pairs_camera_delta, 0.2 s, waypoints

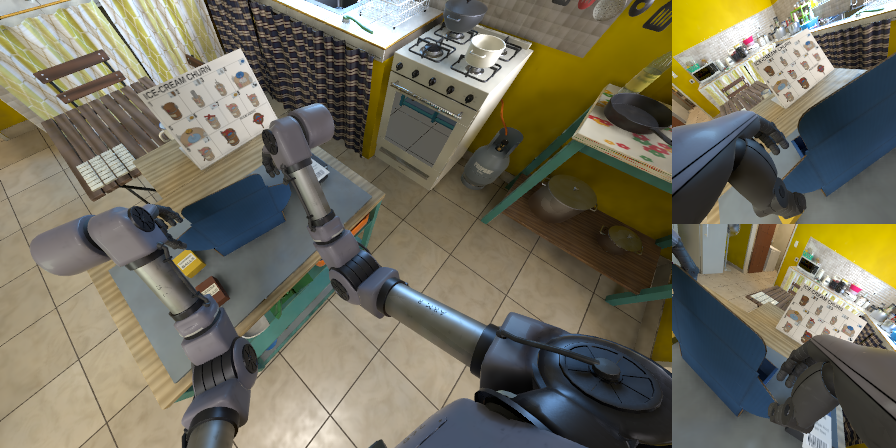R -156 -132 623, -10 56 82, -75 -58 31, 30, tips 15 24 124, 23 70 125, 5 69 125, -13 69 122, -33 70 109. L -394 21 558, 15 39 91, 50 76 -41, 62, tips 15 -8 124, 24 -85 125, 5 -86 125, -14 -85 121, -35 -82 111. Base. Camera 725, 0 -47 -88

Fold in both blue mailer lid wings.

R: position x=-6 y=+11 z=+18 rotation rx=+0.0 ry=+0.1 rz=-0.3 grip=-6 thumb thumb_x=+0 thumb_y=+3 thumb_z=+0 index index_x=+0 index_y=-4 index_z=+0 middle middle_x=+0 middle_y=-5 middle_z=+0 ring ring_x=+0 ring_y=-5 ring_z=+0 little little_x=+1 little_y=-4 little_z=+0 | L: position x=+0 y=+11 z=+20 rotation rx=+0.0 ry=-0.1 rz=+0.0 grip=-8 thumb thumb_x=+0 thumb_y=-5 thumb_z=+0 index index_x=+0 index_y=+5 index_z=+0 middle middle_x=+0 middle_y=+5 middle_z=+0 ring ring_x=+0 ring_y=+5 ring_z=+0 little little_x=-1 little_y=-2 little_z=-2 | base forward=+0 left=+0 turn_left=+0.0
